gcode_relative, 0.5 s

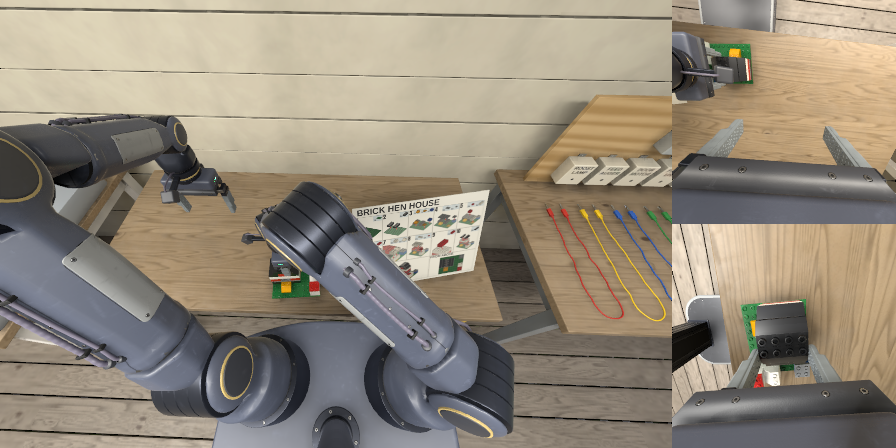R 376 163 108, 0 1 -100, 100 8 0, 62. L 438 345 307, 0 0 -100, 0 100 0, 110. Base. Camera 43 4 836, 55 1 -83, 2 -100 0

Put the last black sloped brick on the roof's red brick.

T1 G91 G1 X0.0 Y-0.1 Z8.6 A0.0 B0.0 C0.0 S73.3
